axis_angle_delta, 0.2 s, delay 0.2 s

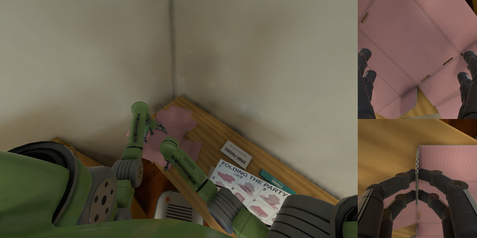R 340 88 65, 8 -2 -100, 18 98 0, 0, tips 18 -6 146, 18 6 146, -18 5 146, -18 -7 146. L 470 236 125, -3 -17 -99, -53 83 -13, 126, tips 18 74 146, 18 -74 146, -18 -74 147, -18 74 147. Base. Camera 105 13 842, 59 10 -80, 16 -99 0

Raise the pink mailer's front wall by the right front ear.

right position: 4.0 -4.3 0.0; rotation: 0.02 -0.02 1.00 12.1; thumb: 0.0 2.4 -1.5; index: 0.0 -3.3 -2.3; middle: 0.0 -3.3 -2.3; ring: 0.0 3.4 -2.3
left position: 1.3 -2.5 -0.3; rotation: 0.45 -0.21 0.87 6.0; thumb: 0.0 0.0 0.1; index: 0.0 0.0 0.1; middle: 0.0 0.0 0.0; ring: 0.0 0.0 0.0
base: 0.0 0.0 0.0
